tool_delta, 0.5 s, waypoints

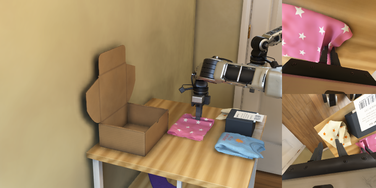R 521 506 1474, -1 100 0, -67 0 -74, 41. L 264 638 1435, -2 100 -5, 42 5 91, 10. Base. Camera 652, 0 34 94, 100 0 0

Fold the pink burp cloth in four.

R500500500 L500497504501499500495 B500500500
